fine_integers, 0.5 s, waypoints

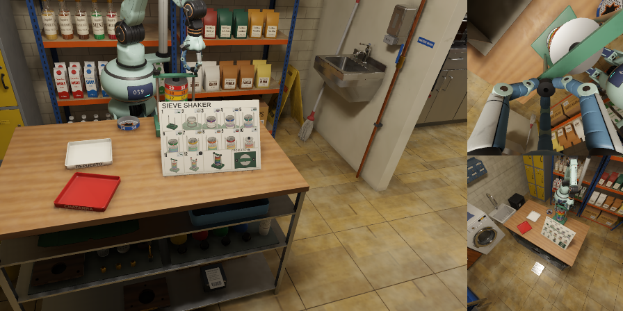R 480 121 318, -1 0 -100, -100 1 1, 25, tips 0 -19 146, 19 11 146, -18 11 146. Base. Camera 1791 -581 879, -66 49 -57, 55 83 8
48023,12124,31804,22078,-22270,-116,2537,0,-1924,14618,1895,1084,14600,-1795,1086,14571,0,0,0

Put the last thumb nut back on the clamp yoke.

48023,12124,31204,22078,-22274,-113,1119,0,-633,14030,299,131,13729,-332,192,13806,-9,-36,0
